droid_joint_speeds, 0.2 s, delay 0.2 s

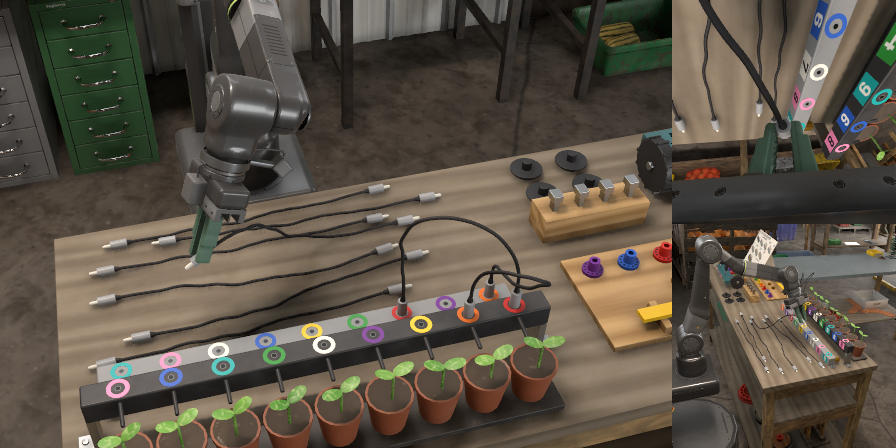R joints 0 22 83 -25 62 -92, 574 -141 165, 25 -38 -89, 95 24 17, 13. Torso joints 279. Base. Camera 1504 -178 1056, -71 18 -68, 26 97 -1

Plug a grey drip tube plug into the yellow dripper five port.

[-0.06, 0.24, -0.90, 0.85, 0.70, 0.43, 1.00, 0.000, 0.000, 0.000, 0.00]
